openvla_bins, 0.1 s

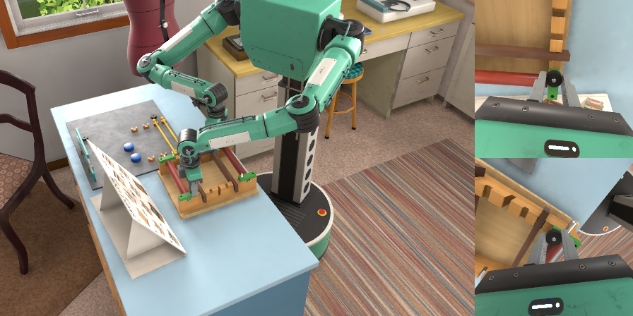R -79 -72 1866, 0 76 65, 38 -60 70, 26. L -154 109 1654, 0 76 65, 33 61 -72, 27. Base. Camera 1267, 0 -76 -65

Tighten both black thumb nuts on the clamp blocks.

128 128 128 128 128 128 43 128 128 128 128 128 128 43 128 128 128
